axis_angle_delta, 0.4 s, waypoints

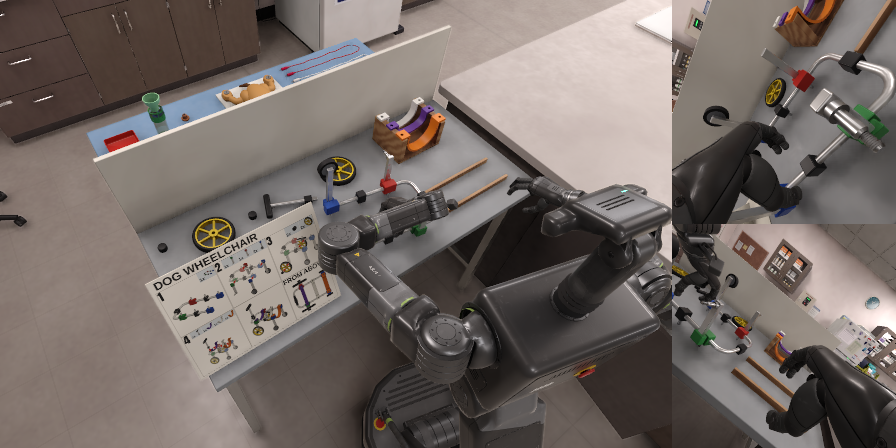R 410 -320 181, 42 20 -88, 80 37 47, 56, tips 15 11 124, 23 82 125, 7 82 125, -10 40 66, -22 39 60. L 488 67 116, -4 29 -95, -100 -6 2, 56, tips 15 -11 124, 23 -82 126, 7 -83 126, -10 -40 66, -21 -39 60. Base. Camera -179 521 1179, 55 -22 -81, -33 -94 3

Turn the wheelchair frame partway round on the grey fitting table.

right position: 0.0 0.0 0.0; thumb: 0.0 0.0 0.0; index: 0.0 0.0 0.0; middle: 0.0 0.0 0.0; ring: 0.0 0.0 0.0; little: 0.0 0.0 0.0
left position: 0.6 -0.1 -0.3; rotation: -0.93 -0.21 0.29 9.7; thumb: 0.0 0.1 0.0; index: 0.0 0.0 0.0; middle: 0.0 0.1 0.0; ring: 0.0 0.0 0.0; little: 0.0 0.0 0.0
base: 0.0 0.0 0.0
